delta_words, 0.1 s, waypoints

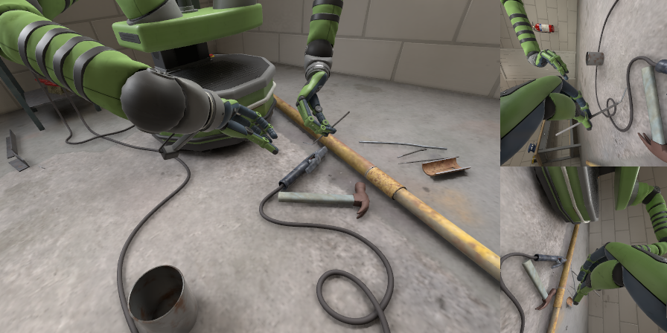R 17 261 413, 74 67 8, -5 -6 100, 26, tips 15 21 147, 23 62 144, 6 62 144. L 174 307 528, 38 59 -71, 84 10 53, 1, tips 15 -35 146, 23 -51 144, 6 -52 144. Camera 535, -6 61 79, 100 9 0

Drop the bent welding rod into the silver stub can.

R left 11 up 14 near 21 tipaway 5 cw 5 tipright 5 open 1t500500500i500500500m500500500 L left 32 up 7 near 29 tipnear 3 cw 1 tipleft 2 close 1t501493499i499504498m501503499
